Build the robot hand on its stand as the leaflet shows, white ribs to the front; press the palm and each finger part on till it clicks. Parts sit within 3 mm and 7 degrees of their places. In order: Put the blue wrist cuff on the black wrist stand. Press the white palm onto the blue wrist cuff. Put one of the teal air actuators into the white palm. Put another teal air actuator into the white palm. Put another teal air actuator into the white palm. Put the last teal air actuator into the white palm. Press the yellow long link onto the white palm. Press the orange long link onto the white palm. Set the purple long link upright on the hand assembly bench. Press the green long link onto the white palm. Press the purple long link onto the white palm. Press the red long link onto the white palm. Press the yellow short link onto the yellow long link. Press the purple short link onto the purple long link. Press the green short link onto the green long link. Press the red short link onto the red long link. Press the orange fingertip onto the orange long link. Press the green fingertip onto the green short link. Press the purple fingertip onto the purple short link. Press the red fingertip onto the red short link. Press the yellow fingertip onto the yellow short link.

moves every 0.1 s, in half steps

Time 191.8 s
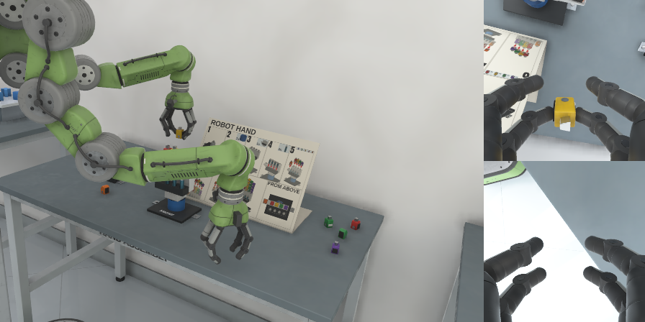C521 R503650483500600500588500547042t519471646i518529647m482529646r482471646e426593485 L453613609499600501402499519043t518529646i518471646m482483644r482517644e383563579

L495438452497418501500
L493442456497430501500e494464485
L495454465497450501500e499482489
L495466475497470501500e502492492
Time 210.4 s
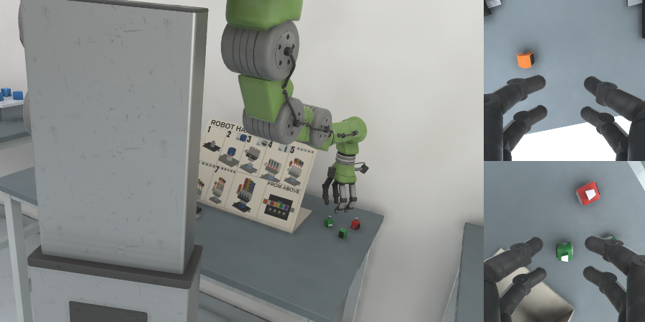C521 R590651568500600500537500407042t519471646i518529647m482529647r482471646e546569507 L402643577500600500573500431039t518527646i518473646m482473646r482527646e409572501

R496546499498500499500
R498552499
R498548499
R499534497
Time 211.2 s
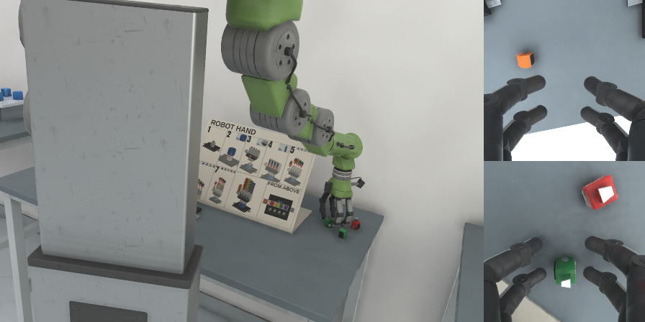C521 R590663568500600499537499407042t519471646i518529647m482529647r482471646e549570511 L403643577500600500573500431039t518527646i518473646m482473646r482527646e409572501

hold
Rm500489501r500511502
Rm500479494r500521494
Rm500479493r500521493
Rm500480492r500520492
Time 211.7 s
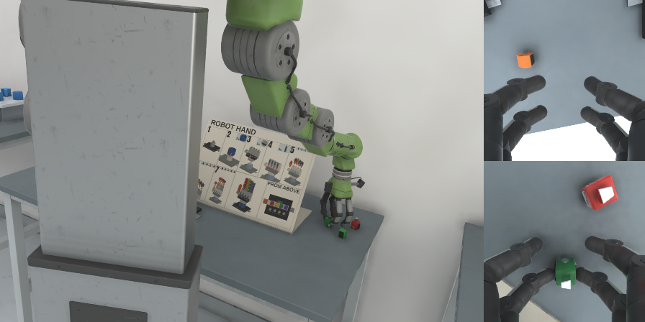C521 R590663568500600499537499407042t519471646i518529647m482518645r482482645e549570511 L403643577500600499573500431039t518527646i518473646m482473646r482527646e409572501

Rm500480491r500520491
hold
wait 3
R499476497 Le499510502
R499452497
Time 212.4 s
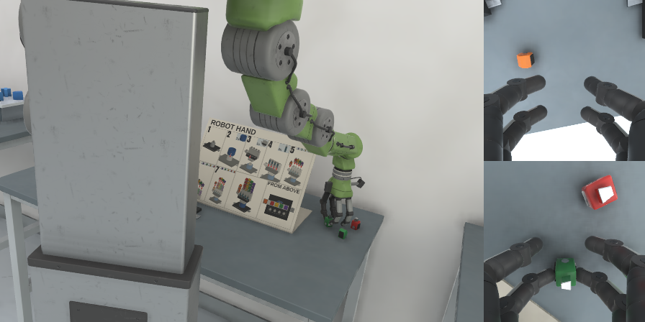C521 R590662568500600499537499407042t519471646i518529647m482517644r482483645e548570510 L403643577500600499573500431039t518527646i518473646m482473646r482527646e409573501

R497414497500504500500
R492386493500508500500
R488362492500514500500
R479356487499520502500
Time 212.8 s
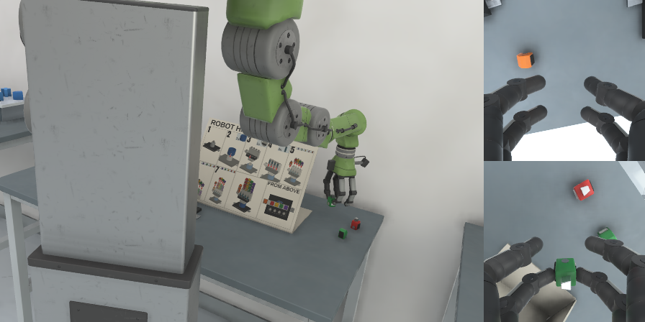C521 R589641567501600500532500405042t519471646i518529647m482517644r482483645e544567504 L403643577500600499573500431039t518527646i518473646m482473646r482527646e409573501

R468358481499522502500
R456366475497522501500
R436386463497522503500
R416408454497522503500
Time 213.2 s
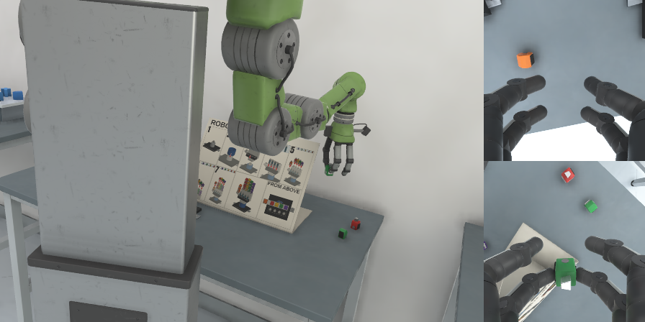C521 R581614563501600501517501402042t519471646i518529647m482517644r482483645e538561498 L403643577500600499573500431039t518527646i518473646m482473646r482527646e409573501

R392434458497522503500
R373448476497522503500
R365456500497522503500
R362458523497522503500e455494509 Le499498502
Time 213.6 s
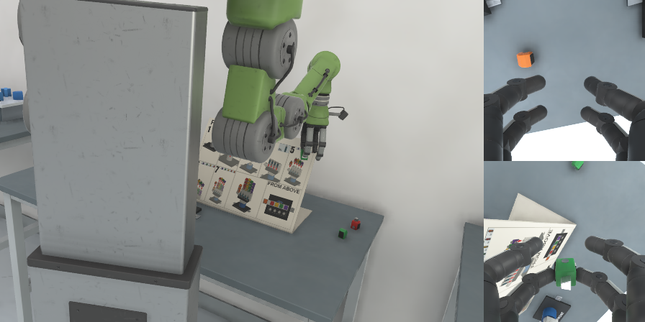C521 R557602558500600501502501400042t519471646i518529647m482517644r482483644e525560489 L402643577500600500573500431039t518527646i518473646m482473646r482527646e409573501

R362458537497522503500e461492523
R364460544497522503500e462484532
R364460544499522504500
R361460539499522502500
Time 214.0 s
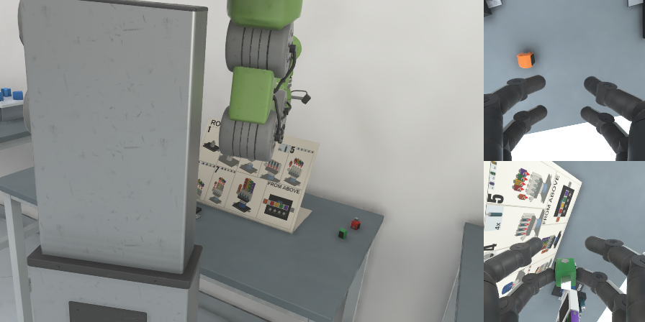C521 R529594566499600500486500401042t519471646i518529647m482517644r482483645e517557494 L402643578500600499573500431039t518527646i518473646m482473646r482527646e409573501

R360462530499522502500
R360466524499522502500
R358470515501522503500
R356474508501522503500
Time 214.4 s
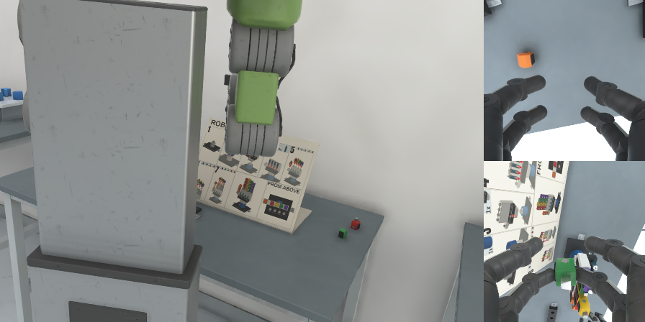C521 R500587572499600500471500404042t519471646i518529647m482517644r482483645e507552500 L402643577500600500573500431039t518527646i518473646m482473646r482527646e409573501

R360484497501520503500
R367498488501520503500
R390530481501516503500e457518497
R417560477501512503500e470534488 Le499498502
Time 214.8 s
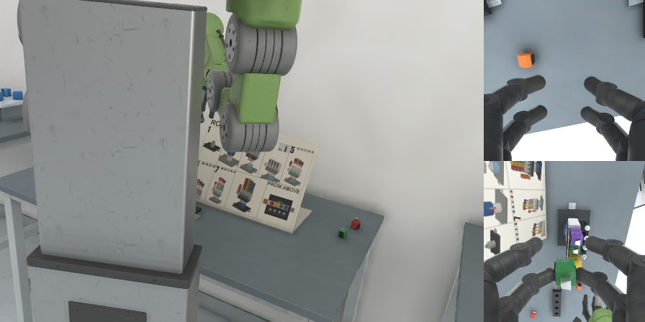C521 R473587571499600500458500409042t519471646i518529647m482517644r482483644e496552501 L402643577500600499573500431039t518527646i518473646m482473646r482527646e409573501

R449580481501508503500e486546485 Le499496502
R477584488501506503500
R493570496
R501554498
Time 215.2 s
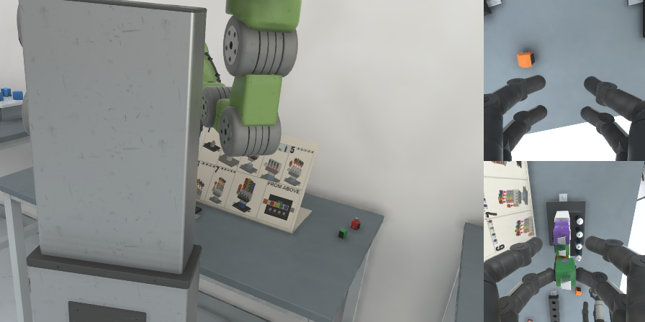C521 R466603568499600500454500411042t519471646i518529647m482517644r482483644e494562499 L402643577500600500573500431039t518527646i518473646m482473646r482527646e409572501

R503528499
R503510497
hold
hold
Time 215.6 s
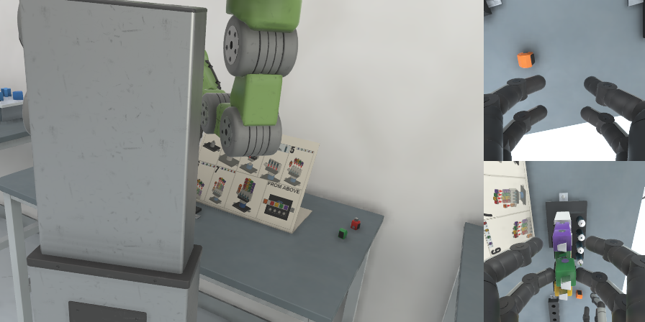C521 R466607569498600501454500411042t519471646i518529647m482517644r482483645e494564498 L402643577500600499573500431039t518527646i518473646m482473646r482527646e409572501

hold
hold
R503500497
R505500497
hold
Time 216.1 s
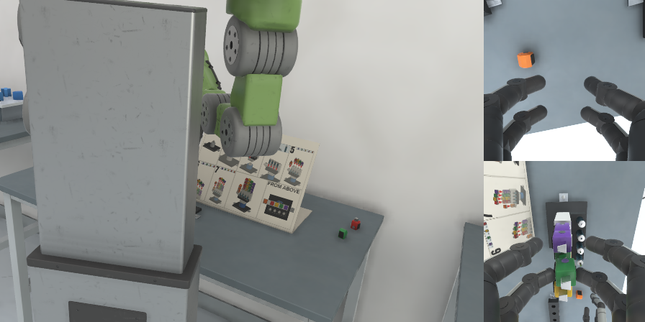C521 R466607568498600501454500411042t519471646i518529647m482517644r482483644e495565498 L402643577500600499573500431039t518527646i518473646m482473646r482527646e409572501

hold
hold
R502502501498500499500
R503504503496502501500
R503508503 L501498498
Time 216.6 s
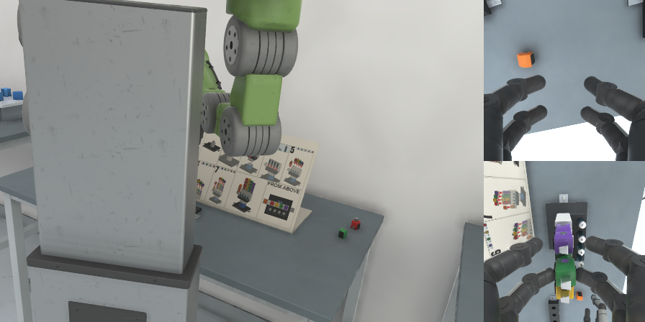C521 R467608569498600499453498412042t519471646i518529647m482517644r482483645e495564499 L402643577500600500573500431039t518527646i518473646m482473646r482527646e409572501

R502508501
R501510498
R501510496
R501512496
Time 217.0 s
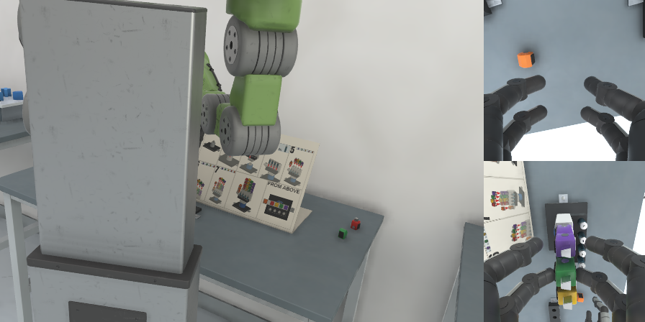C521 R467610569498600499453498412042t519471646i518529647m482517644r482483644e495565500 L402643577500600499573500431039t518527646i518473646m482473646r482527646e409572501

R501514496
R501516498
R501516498
R503522497
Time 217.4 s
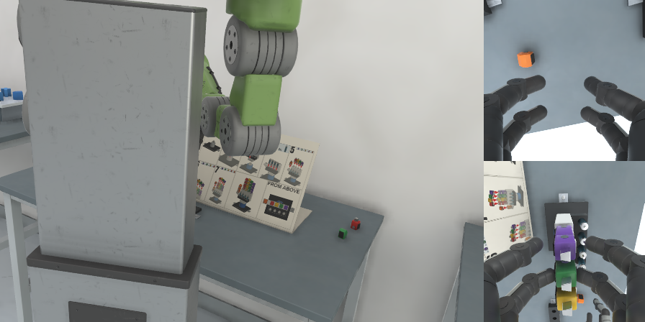C521 R466612569498600499453498412042t519471646i518529647m482517644r482483644e495567499 L402643577500600500573500431039t518527646i518473646m482473646r482527646e409572501

R503526497
hold
R503520497
R503512497
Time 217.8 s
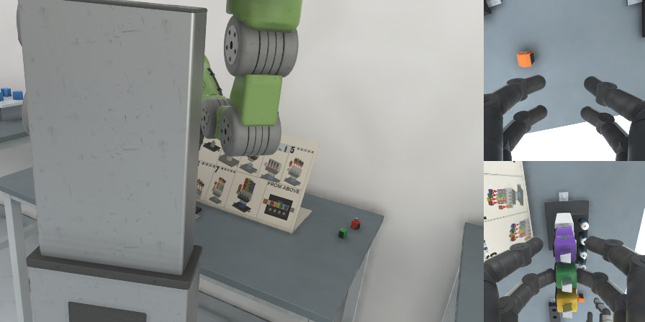C521 R467613569497600500453498412042t519471646i518529647m482517643r482484643e495568499 L402643577500600500573500431039t518527646i518473646m482473646r482527646e409572501

R503500497
R501492496
R501486496
hold
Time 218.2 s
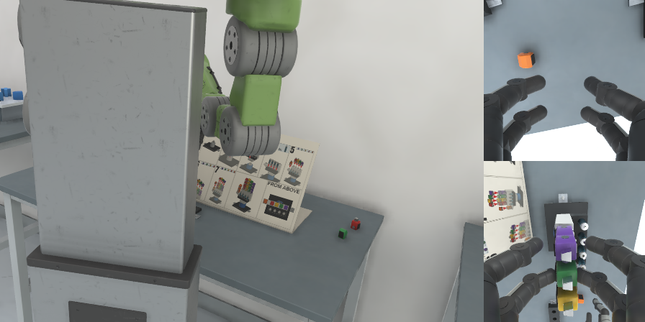C521 R467612569498600498453497412042t519471646i518529647m482516644r482484644e495567500 L402643578500600499573499431039t518527646i518473646m482473646r482527646e409572501

hold
R501490496
hold
Rm500485494r500515494 L501498498t500502500i500498500m500498500r500502500
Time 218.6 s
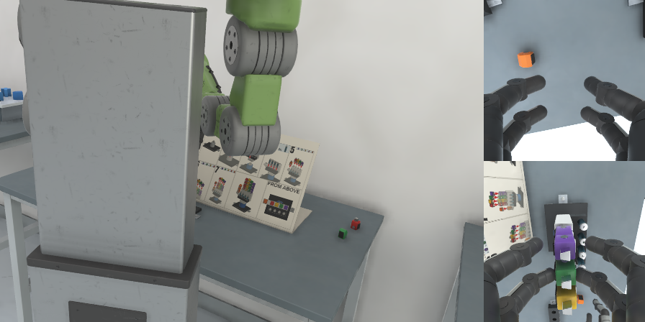C521 R467612569498600498453498412042t519471646i518529647m482517645r482483645e494566499 L402643577500600499573500431039t518527646i518473646m482473646r482527646e409572501

R501494498m500495498r500505498 L494504504500498500500
R503496497i500501500m500500499r500500499 L484512512502496501500t500501500
R503498497t500498500i500502500m500501500r500499500 L469526524502494501500
Rr500499500 L458534533502492501500
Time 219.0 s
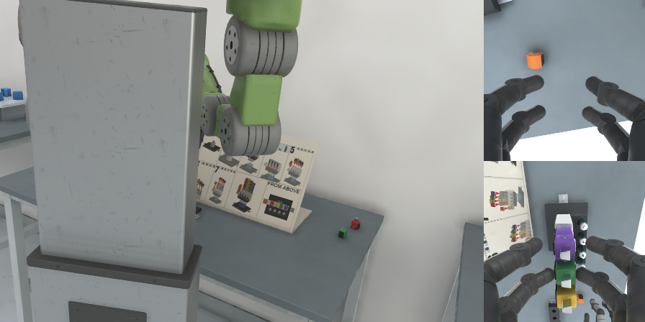C521 R467611569498600499453498412044t519470646i518530647m482519645r482481645e495566499 L398647581500600500575500434042t518529646i518471646m482472646r482528646e408573504

R501502498t500499500i500499500 L463530530500492500500
R501500498t500502500 L474520521
R501484498t500502500m500499499 L487508508502498501500
R506466496
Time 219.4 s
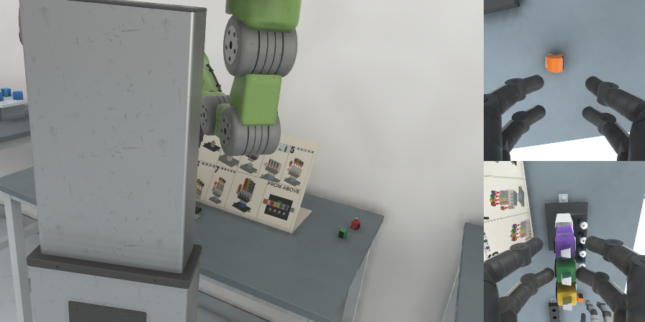C521 R466609570498600499453498412042t519471646i518529647m482520645r482481645e495566499 L393651585501600500577499436042t518529646i518471646m482471646r482528646e405573510

R527462488500506500500
R555474478500512500500m500503500r500497500
R588498468500526500500m500508502r500492501
R614520459500540500500m500509502r500492501e550518445 L503498499
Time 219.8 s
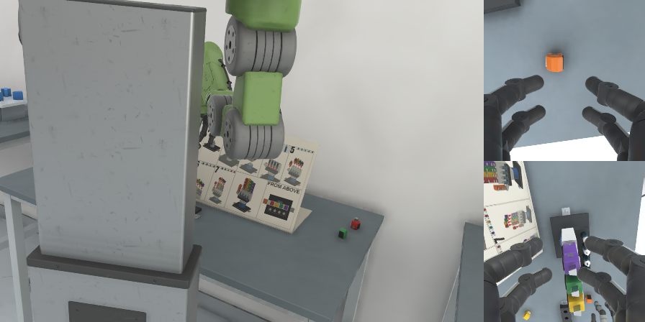C521 R479606565498600500442499419042t519471646i518529647m482523645r482476646e499565495 L393651585500600500577500436042t518529646i518471646m482471646r482528646e405573510

R629538452498550499500r500493501e551530439
R634546451499556497500m500504501
R636552452499560497500
R636550456499560497500
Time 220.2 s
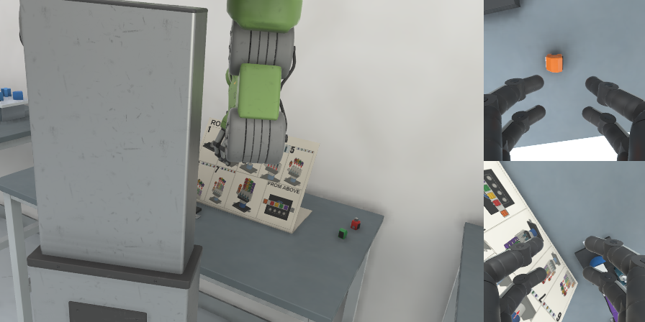C521 R506615556498600501415499447042t519471646i518529647m482528647r482472646e509572482 L393651585500600500577500436042t518529646i518471646m482471646r482528646e405573510

R637552460499560497500
R638552465499560497500
R638552471499560497500
R638554476499560497500
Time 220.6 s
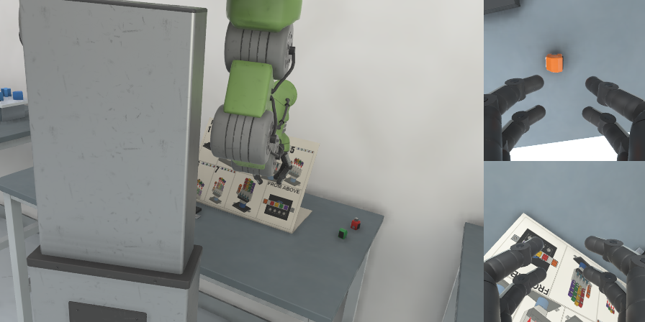C521 R534625550498600501401498486042t519471646i518529647m482528647r482471646e515579476 L393651585500600500577500436042t518529646i518471646m482471646r482528646e405573510

R638552482499560497500e534518513 Le499498502
R642552485499560497500
R642550491499560497500
R640552495499560497500
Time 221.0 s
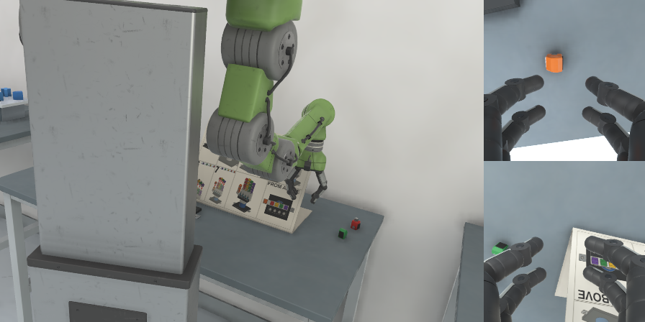C521 R562636547498600500404499528042t519471646i518529647m482528647r482471646e523583480 L393651585500600500577500436042t518529646i518471646m482471646r482528646e405573510

R641550500501560496500
R640550501501560496500
R634546502501552496500
R622542500501542498500
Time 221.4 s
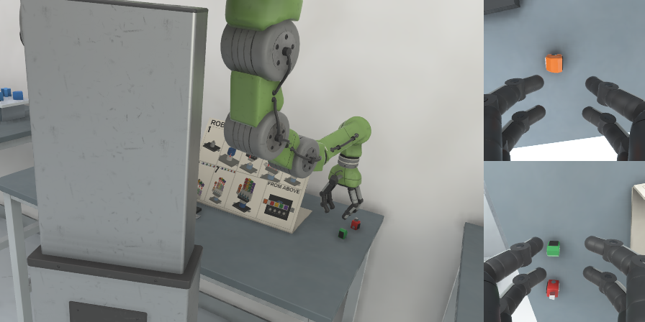C521 R590646548499600499421500562042t519471646i518529647m482528647r482471646e538583489 L393651585500600500577500436042t518529646i518471646m482471646r482528646e405573510

R593532499501528496500
R561520499501516496500
R530508499
hold
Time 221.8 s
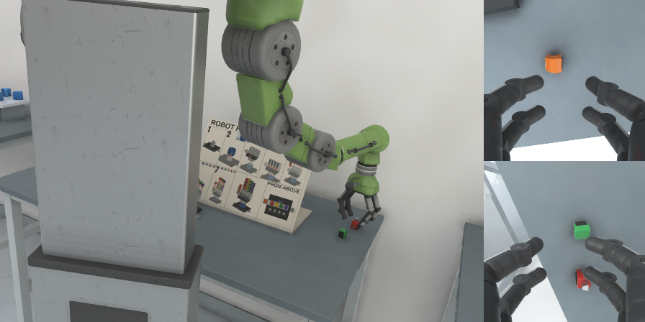C521 R602650548500600499428500569042t519471646i518529647m482528647r482471646e547580494 L393651585500600500577500436042t518529646i518471646m482471646r482528646e405573510

hold
hold
hold
R499500497500502500500
L499500497
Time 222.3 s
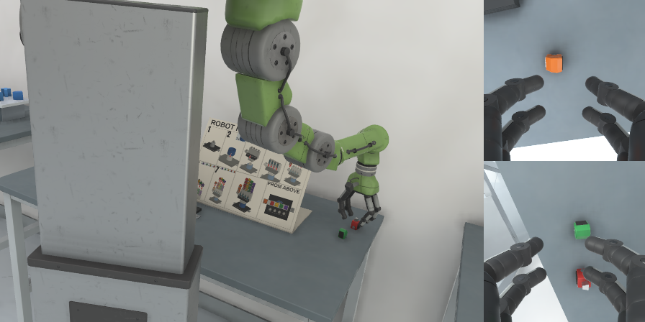C521 R601650548500600500428500570042t519471646i518529647m482528647r482471646e547580494 L393651585500600500577500436042t518529646i518471646m482471646r482528646e405573510

hold
Re501496503 L497500497e500508500
hold
hold
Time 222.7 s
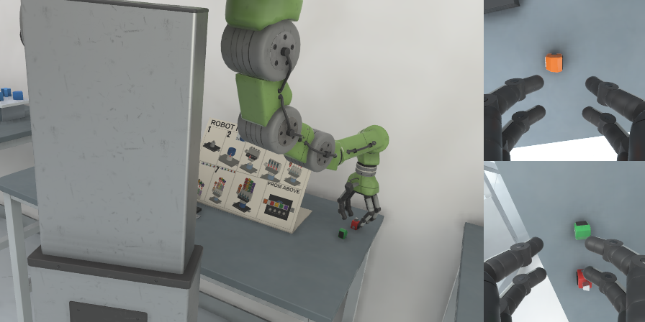C521 R601650548500600499428500570042t519471646i518529647m482528647r482471646e547580494 L393651585500600500577500436042t518529646i518471646m482471646r482528646e405574510

hold
B503499501
B513495503
B525491505
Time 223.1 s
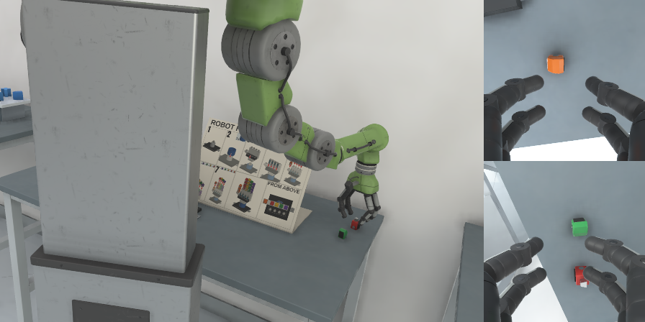C521 R602649551500600500428500570042t519471646i518529647m482528647r482471646e548580496 L393650587500600501577500437042t518529646i518471646m482471646r482528646e406574511

B531488506
B529489506
B519492504
hold
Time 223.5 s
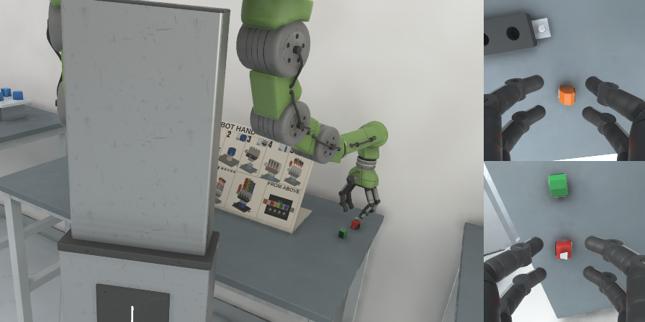C521 R607652566500600498427501568042t519471646i518529647m482528647r482471646e552579508 L397652598500600499578500438042t518529646i518471646m482471646r482528646e410574521

hold
hold
hold
hold
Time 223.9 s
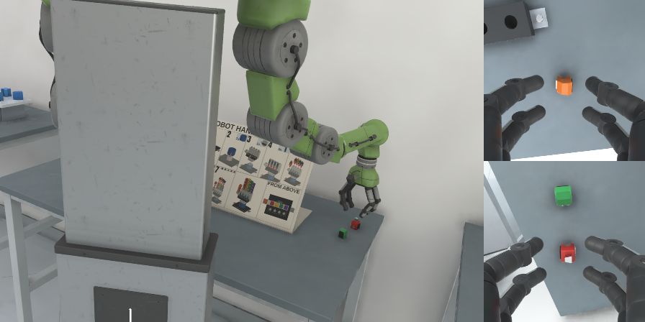C521 R605649562500600500427500569042t519471646i518529647m482528647r482471646e552580507 L396650594500600501578500438042t518529646i518471646m482471646r482528646e410574520

hold
hold
hold
hold
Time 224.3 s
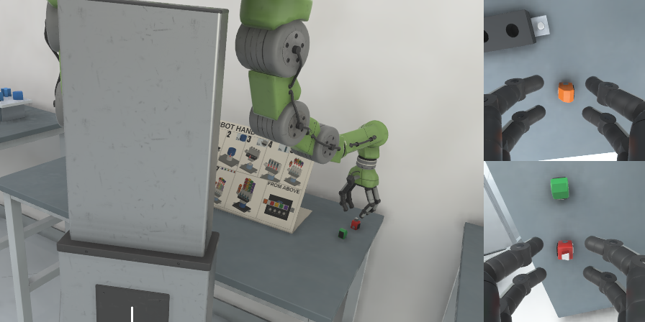C521 R606651564500600499427501569042t519471646i518529647m482528647r482471646e552579508 L397651597500600500578500438042t518529646i518471646m482471646r482528646e410574521

hold
R496514494
R495536496
R496550499
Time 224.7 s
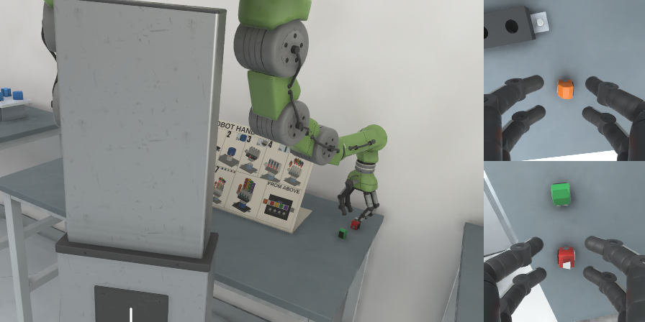C521 R605655562500600499427500569042t519471646i518529647m482528647r482471646e552580508 L396651596500600500578500438042t518529646i518471646m482471646r482528646e410574521

R500548500
R499540497
R499526496503500499500
R497512495
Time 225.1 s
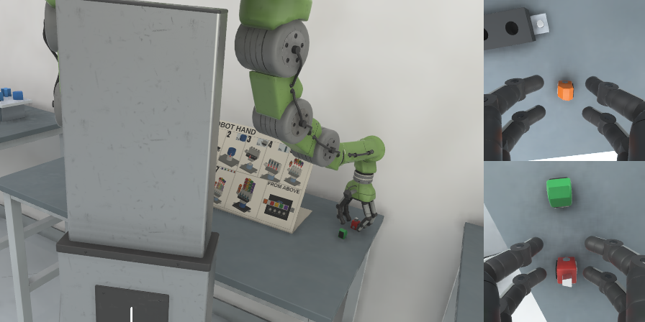C521 R605663563500600500427500569042t519471646i518529647m482528647r482471646e553582508 L397651596500600500578500438042t518529646i518471646m482471646r482528646e410574521

hold
hold
hold
hold
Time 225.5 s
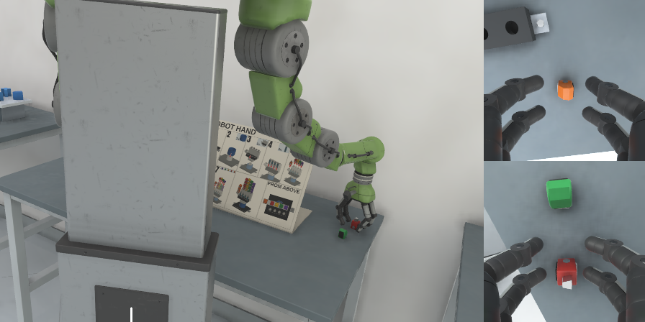C521 R605663563500600500427500569042t519471646i518529647m482528647r482471646e553582508 L396651596500600500578500438042t518529646i518471646m482471646r482528646e410574521

hold
hold
R496496499
hold
hold
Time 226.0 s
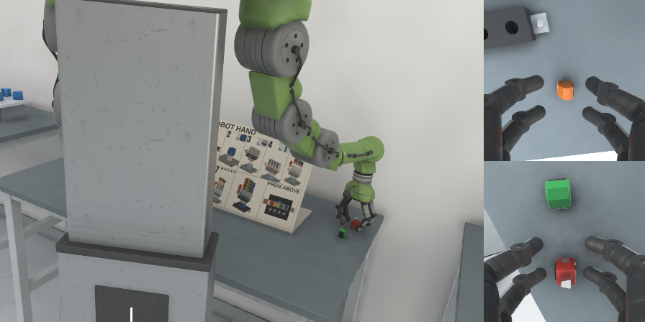C521 R605663563500600500427500568042t519471646i518529647m482528647r482471646e553582508 L396651596500600500578500438042t518529646i518471646m482471646r482528646e410574521

hold
R500502500500498500500
R501502503
R501500503
hold
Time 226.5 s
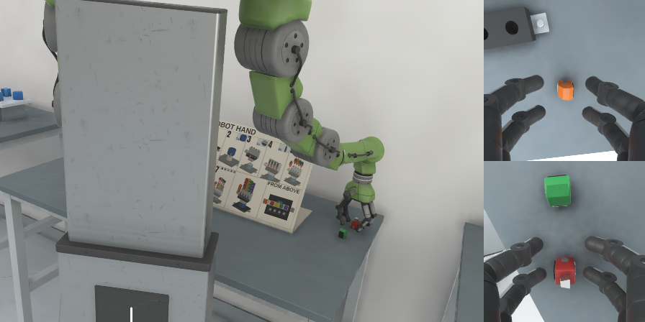C521 R605663563500600500427500568042t519471646i518529647m482528647r482471646e553581509 L396651596500600500578500438042t518529646i518471646m482471646r482528646e410574521

R499500497501500503500
hold
R499498497500500500500
hold
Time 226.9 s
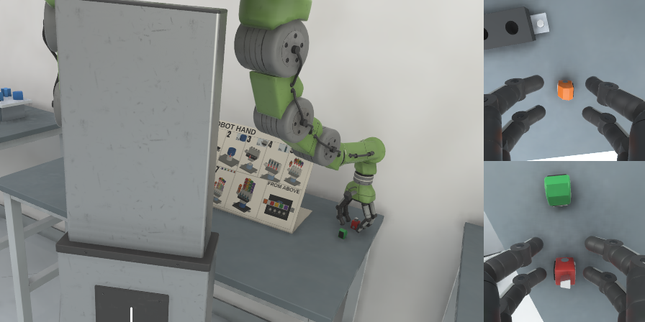C521 R605663563499600500427499568042t519471646i518529647m482528647r482471646e554581509 L396651596500600500578500438042t518529646i518471646m482471646r482528646e410574521

hold
Rm500491500r500509500
Rm500483497r500516498
Rm500479493r500521493
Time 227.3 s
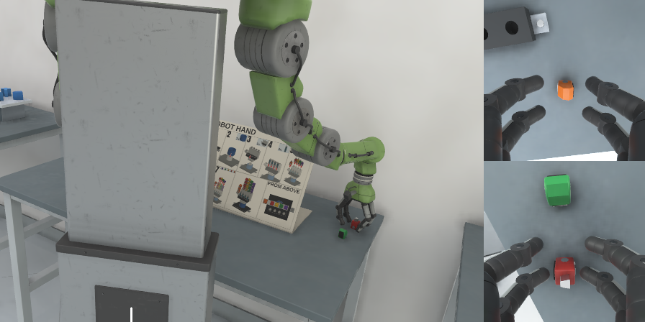C521 R605663563500600500427500568042t519471646i518529647m482522646r482478646e554581509 L396651596500600500578500438042t518529646i518471646m482471646r482528646e410574521

Rm500480492r500520492
Rm500480491r500520491
hold
Rr500520491
hold
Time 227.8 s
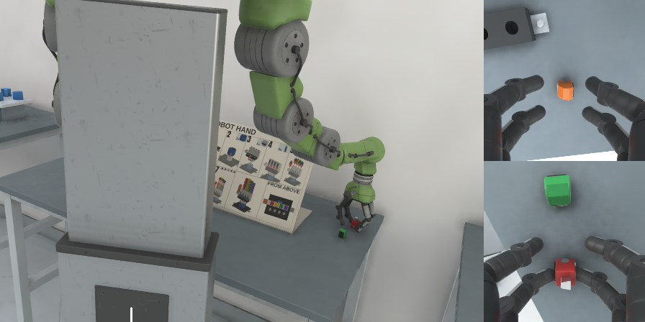C521 R605663563500600500427500568042t519471646i518529647m482517645r482483644e554581509 L396651596500600500578500438042t518529646i518471646m482471646r482528646e410574521

hold
R498480499
R498456499500496500500
R496422499500486500500
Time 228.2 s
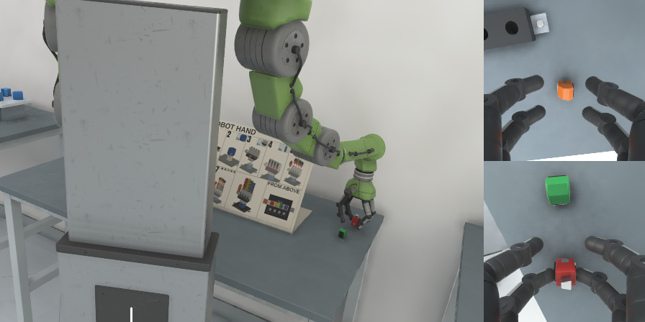C521 R605660564500600500426500567042t519471646i518529647m482517645r482483644e553581508 L397651596500600500578500438042t518529646i518471646m482471646r482528646e410574521

R490396497500472500500
R480374498500460500500
R467366498500450500500
R448370498499446502500
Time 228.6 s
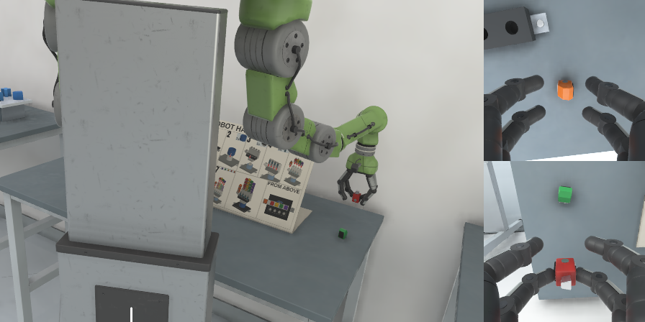C521 R602636563500600501411500546042t519471646i518529647m482517645r482483644e549578506 L396651596500600500578500438042t518529646i518471646m482471646r482528646e410574521

R429380498499444502500
R406404492499444502500
R385424490497444501500
R371444490497444503500
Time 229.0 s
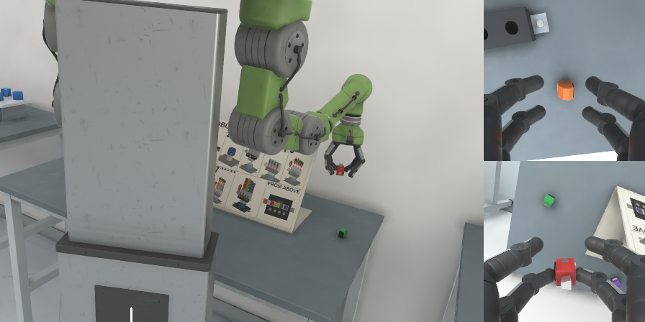C521 R584616562500600502400500509042t519471646i518529647m482517645r482483644e539572501 L396651596500600500578500438042t518529646i518471646m482471646r482528646e410574521

R365456496497442503500
R362466510499440504500
R365470526499440502500
R369476541499438502500
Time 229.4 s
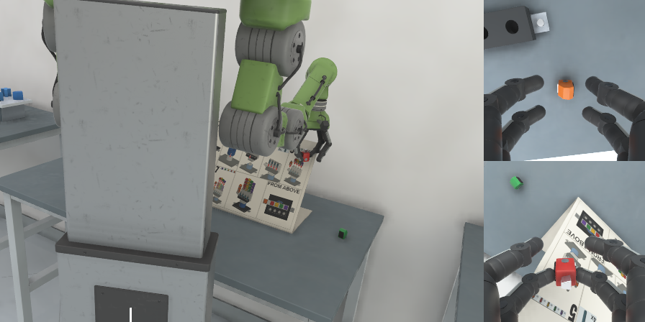C521 R557608564500600502405500468042t519471646i518529647m482517645r482483644e527568496 L396651596500600500578500438042t518529646i518471646m482471646r482528646e410574521

R370482550499438504500
R369484552499440504500
R369482548499440502500
R367480541501440503500
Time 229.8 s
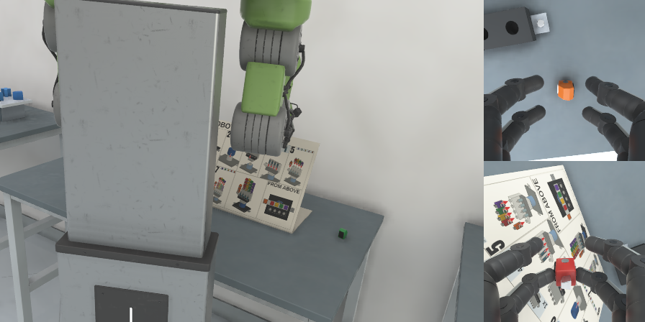C521 R530604575499600500427499432042t519471646i518529647m482517645r482483644e521564501 L396651596500600500578500438042t518529646i518471646m482471646r482528646e410574521

R365480534501444503500
R364480525501456503500
R364480519501470503500 L501498498
R362480510501484503500
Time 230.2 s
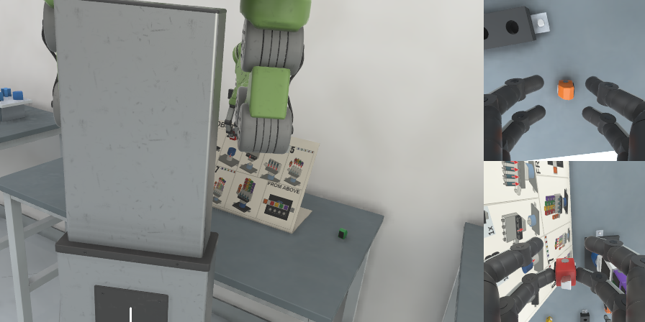C521 R503600581498600500452499412042t519471646i518529647m482517645r482483644e512561508 L396651596500600500578500438042t518529646i518471646m482471646r482528646e410574521

R360482503e448484525
R358482492
R362484485
R367492476
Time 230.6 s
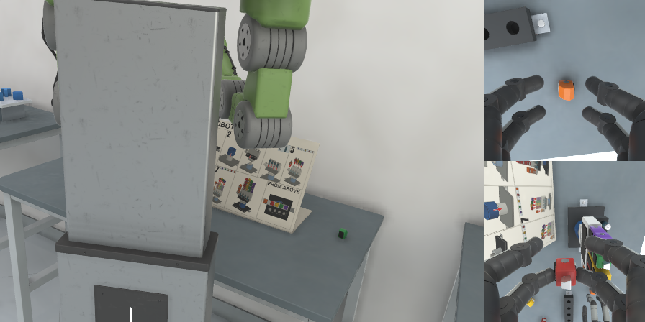C521 R474597580498600500454499411042t519471646i518529647m482517645r482483644e501558511 L396651596500600500578500438042t518529646i518471646m482471646r482528646e410573521

R377500471
R409520475
R445536482
R478544491
